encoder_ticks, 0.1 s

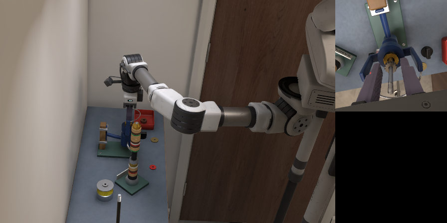R joints -31 97 93 89 83 87 112, 786 -128 171, 0 0 -100, 17 -98 -1, 30. Torso joints 652. Camera 544 1287 1189, 6 -82 -56, -98 -14 10
1692,3147,3112,3064,2996,3037,3327,30,652

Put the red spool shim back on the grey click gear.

1691,3152,3107,3063,2992,3042,3327,30,652
